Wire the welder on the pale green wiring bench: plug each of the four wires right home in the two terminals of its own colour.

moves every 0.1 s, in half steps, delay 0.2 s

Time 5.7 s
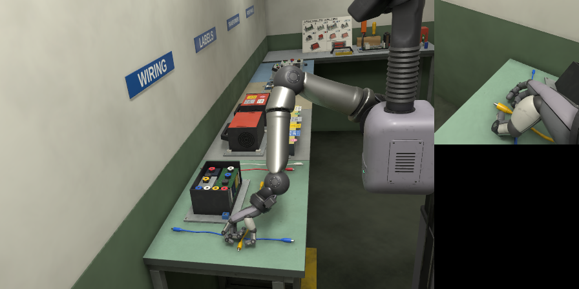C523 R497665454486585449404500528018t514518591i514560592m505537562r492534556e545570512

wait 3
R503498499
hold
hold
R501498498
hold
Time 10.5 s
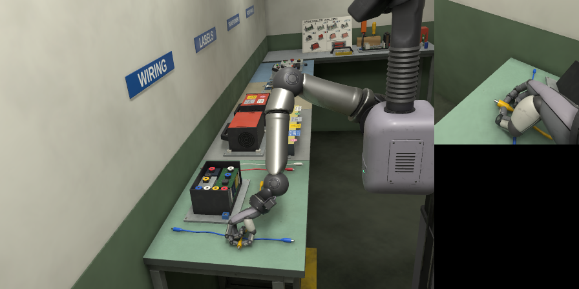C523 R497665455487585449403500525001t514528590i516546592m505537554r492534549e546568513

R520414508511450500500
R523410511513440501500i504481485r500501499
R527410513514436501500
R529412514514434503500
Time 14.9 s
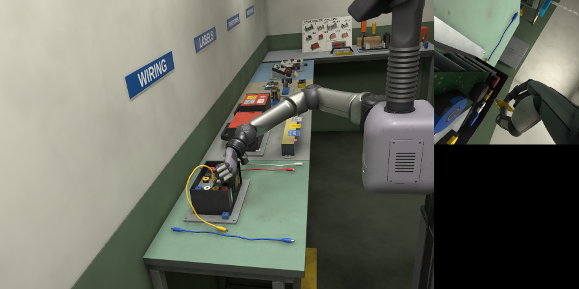C523 R481637499413542475527500404001t514528590i516546592m505538553r492536547e575601567

hold
hold
R501498496
hold
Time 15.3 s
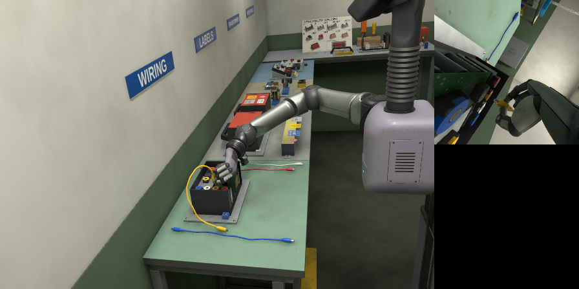C523 R481637500412541475527500404001t514528590i516546592m505538553r492536547e575602567

hold
hold
hold
hold
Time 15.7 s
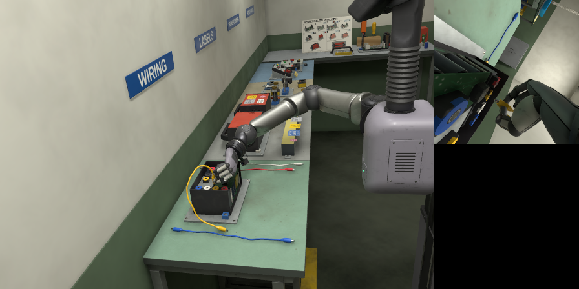C523 R481637499412541475527500404001t514528590i516546592m505538553r492536547e575602567

hold
hold
hold
hold
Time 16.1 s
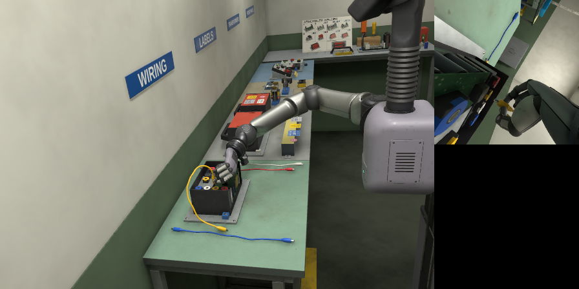C523 R481637499412541475527500404001t514528590i516546592m505538553r492536547e575602567

R503502499496500499500
R502504501493500497500
R502508501493500497500
R503510499
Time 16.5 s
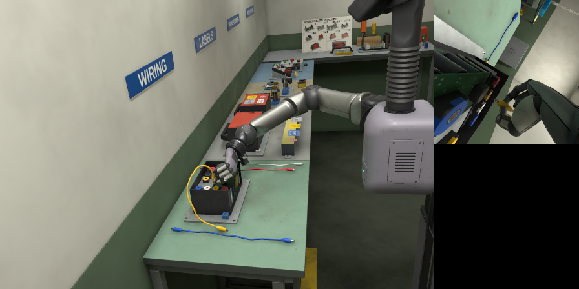C523 R481637499412541474527498404001t514528590i516546592m505538553r492536547e575602567

R501510496
R501510496
R503508499
R504506501
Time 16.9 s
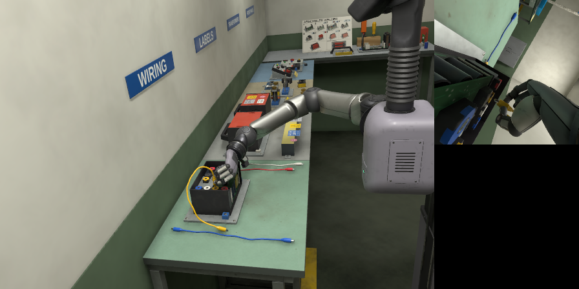C523 R481639499413541473527495404001t514528590i516546592m505538553r492536547e575604567

R502506501
R501506498
R501504498498500493500
R501502498500500485500
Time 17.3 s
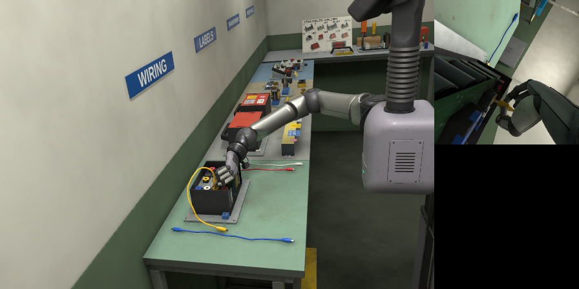C523 R481640500413541473527496404001t514528590i516546592m505538553r492536547e576605567

R498502499500498478500
R498502499501498477500
R500504500500498483500
R500508500
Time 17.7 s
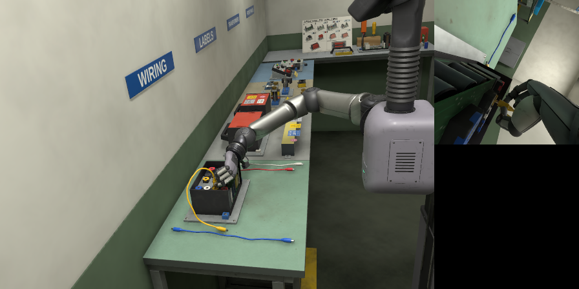C523 R481640500416548473527493404001t513528590i516546592m505538553r492536547e574602566

R502508501500500496500
hold
hold
hold
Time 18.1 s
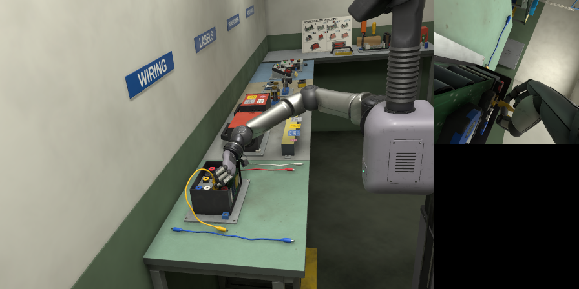C523 R481641500419552472527491404001t513528590i516546592m505538553r492536547e573601566

R502506501495500507500t506523484i505479482
R504508501490500513500t507525482i506477480
R503510503490500513500
R503512503
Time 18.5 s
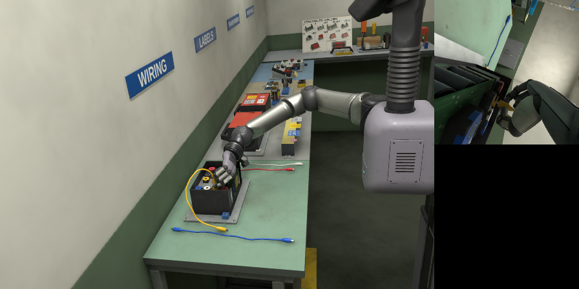C523 R481641500418550471528490404001t513529590i516546592m505538553r492536547e574603566

R501514503
R499518504
R498520506498500499500
R498520506
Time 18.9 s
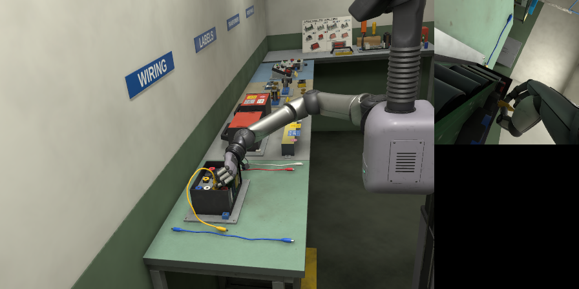C523 R481641500416546470528488405001t513529590i515546592m505538553r492536547e575606566

R497520507
R497522507
R497522507
Rt506524483i506476479
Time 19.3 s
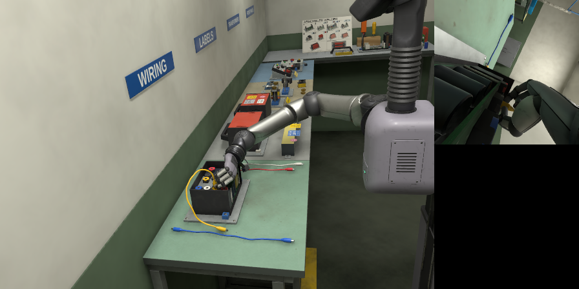C523 R481642500416545469528487405000t512530590i515547592m505538553r492536547e575607566

hold
hold
hold
hold
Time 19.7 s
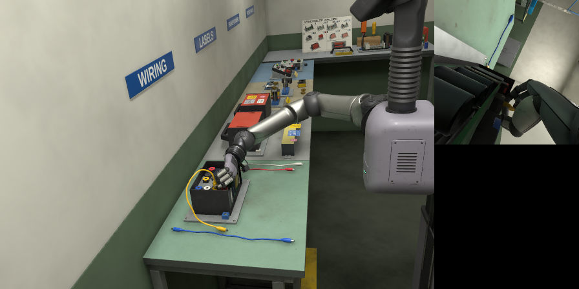C523 R481643500416545469528487405000t511530589i515548592m505538553r492536547e575608566

R497522507
R496524509
hold
R497522507
R498512506
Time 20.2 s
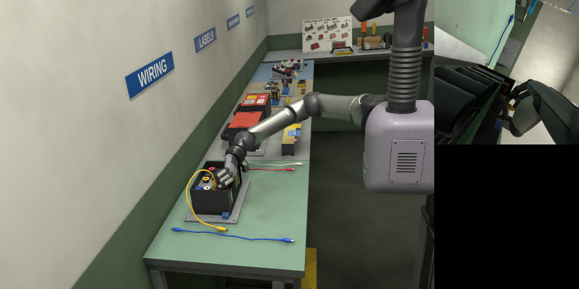C523 R481643500416545469528487405000t510531589i515548592m505538553r492536547e575608566

R499504502
R500498500
R501494498
R501492498
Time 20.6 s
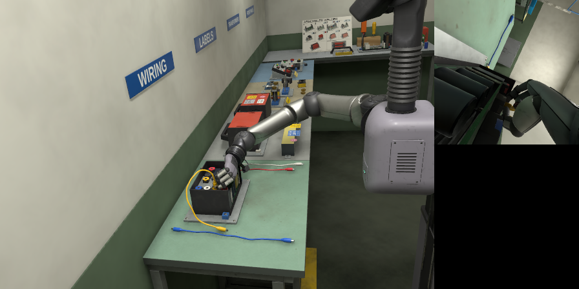C523 R481643500416546469528487405000t510531589i515548592m505538553r492536547e575607566

R501490498
hold
R501492498
hold
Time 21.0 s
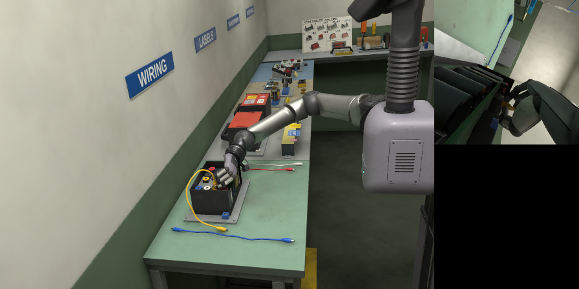C523 R481642500417546469528487405000t512530590i516547592m505538553r492536547e575607567

hold
hold
R503498497
Rt505524481
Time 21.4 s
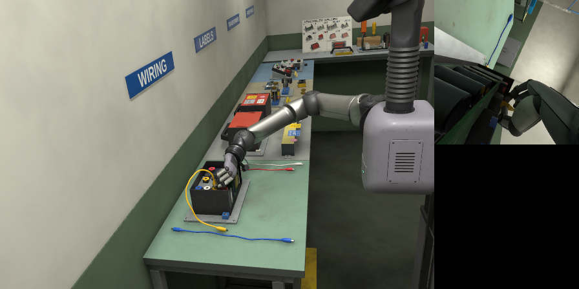C523 R481642500416546469528487405000t513530590i516547592m505538553r492536547e575607567

hold
hold
hold
hold
hold
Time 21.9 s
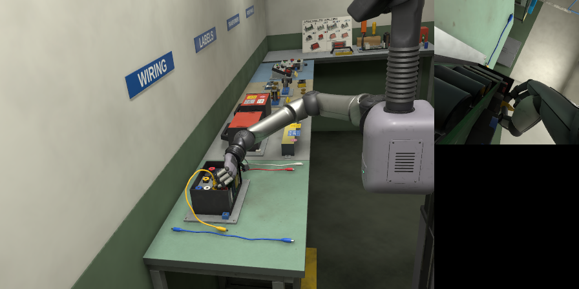C523 R481642500416545469528487405000t513530590i516547592m505538553r492536547e575607566

hold
Rt505523482i506477480
R501496498t502512493i502487492
R501494498t500499500i500499500
Rt500498500i500501500
Rt500497500i499503500
Rt500497499i499504499
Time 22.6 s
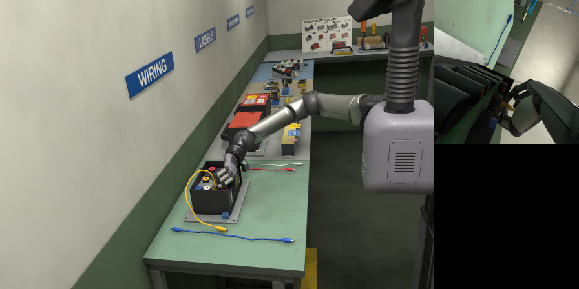C523 R481642500417546469528487405002t512528590i516548593m505538553r492536547e575607566

R503496499498500499500t501492500i499509499m500499503r500499502
R511490500t501494500i499509499m500499506r500499504
R522480504500500500500t501497500i499505499m500499506r500499504
R537460510t501500500m500500505r500499505
